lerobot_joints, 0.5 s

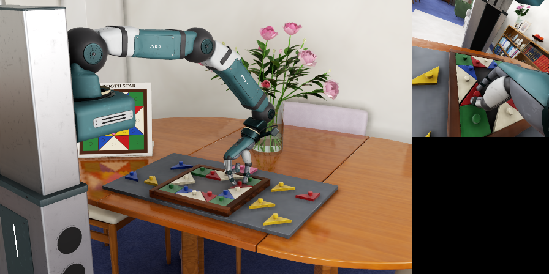R joints 9 85 52 82 -156, 532 -99 749, -11 -23 -97, -89 46 -1, 11, tips 15 28 124, 15 64 126, 7 43 70. Torso joints 703. Base. Camera -628 -1034 1338, 70 65 -29, 68 -73 -1
{"j1.pos": 8.5, "j2.pos": 85.5, "j3.pos": 51.7, "j4.pos": 81.9, "j5.pos": -156.1, "grip.pos": 11, "thumb_x.pos": 14.8, "thumb_y.pos": 28.3, "thumb_z.pos": 124.1, "index_x.pos": 15.4, "index_y.pos": 64.5, "index_z.pos": 125.7, "middle_x.pos": 6.6, "middle_y.pos": 43.4, "middle_z.pos": 69.7, "t1.pos": 703.1, "forward.pos": 0.0, "left.pos": 0.0, "turn_left.pos": 0.0}

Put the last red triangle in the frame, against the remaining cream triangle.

{"j1.pos": 11.9, "j2.pos": 73.3, "j3.pos": 66.3, "j4.pos": 63.0, "j5.pos": -126.5, "grip.pos": 12, "thumb_x.pos": 14.7, "thumb_y.pos": 28.4, "thumb_z.pos": 124.1, "index_x.pos": 14.3, "index_y.pos": 66.0, "index_z.pos": 125.7, "middle_x.pos": 6.7, "middle_y.pos": 43.4, "middle_z.pos": 72.7, "t1.pos": 703.1, "forward.pos": 0.3, "left.pos": 0.0, "turn_left.pos": 0.0}
